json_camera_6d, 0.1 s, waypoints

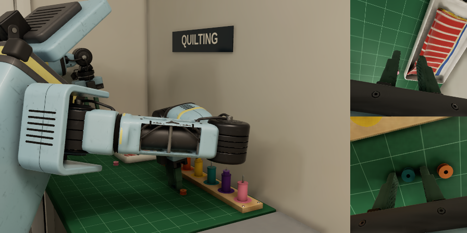R 0 209 1156, 12 97 23, 48 15 -86, 38. L -331 -33 1489, 14 95 26, 83 -26 49, 28. Base. Camera 418, 0 -99 -17
{"right": {"position": [0.000, 0.209, 1.156], "rotation": [0.869, -0.214, 0.446, 0.481, 0.148, -0.864], "gripper": 0.038}, "left": {"position": [-0.331, -0.033, 1.489], "rotation": [-0.536, -0.150, 0.831, 0.832, -0.258, 0.490], "gripper": 0.028}, "base": [0.000, 0.000, 0.000]}

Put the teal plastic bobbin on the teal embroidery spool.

{"right": {"position": [0.000, 0.209, 1.156], "rotation": [0.872, -0.212, 0.442, 0.476, 0.154, -0.866], "gripper": 0.033}, "left": {"position": [-0.332, -0.033, 1.490], "rotation": [-0.535, -0.148, 0.832, 0.833, -0.252, 0.492], "gripper": 0.028}, "base": [0.000, 0.000, 0.000]}
